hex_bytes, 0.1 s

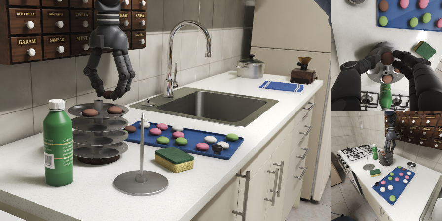R -149 221 1041, 1 100 0, 92 -1 -40, 30, tips 0 -27 176, 15 25 178, -15 26 178. Camera 1307, 1 25 97, 100 -4 0

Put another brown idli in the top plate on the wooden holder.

7EE7EB8478008007FFE69800800800800800800800800800
